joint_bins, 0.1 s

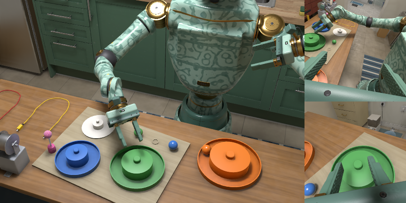R joints 66 37 -47 85 -124 57 -27, 692 -161 121, 63 58 -52, 68 -74 0, 50. L joints 64 47 -4 115 -95 114 -55, 399 198 348, 3 -90 -44, -100 -4 1, 110. Torso joints 273. Camera 1498 162 1043, -72 -22 -65, -29 96 -1

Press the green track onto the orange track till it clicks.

128 126 127 125 128 126 127 116 128 128 128 128 128 128 128 255 128
